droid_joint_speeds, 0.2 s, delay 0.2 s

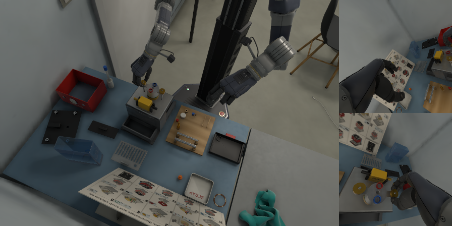R joints 29 19 -65 91 -9 -73 46, 495 -82 224, 1 0 -100, 99 -11 1, 16, tips 11 32 124, 24 62 125, 7 65 126, -10 43 56, -22 42 51. L joints 74 24 -52 119 47 -83 -20, 457 270 414, 25 -9 -97, -91 33 -26, 64, tips 15 -7 125, 24 -86 126, 7 -86 126, -10 -41 66, -21 -39 59. Torso joints 809. Base. Camera 898 404 1068, -38 -30 -88, -67 74 4

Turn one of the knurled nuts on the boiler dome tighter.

[0.02, -0.01, -0.01, 0.00, 0.01, 0.02, -0.03, 0.77, 0.000, -0.015, 0.001, 0.002, 0.014, 0.001, 0.000, 0.017, 0.002, 0.000, 0.000, 0.000, 0.000, 0.000, 0.000, 0.00, 0.00, 0.00, 0.00, 0.00, 0.00, 0.00, 0.33, 0.000, 0.000, 0.000, 0.000, 0.000, 0.000, 0.000, 0.000, 0.000, 0.000, 0.000, 0.000, 0.000, 0.000, 0.000, 0.000, 0.000, 0.000, 0.00]
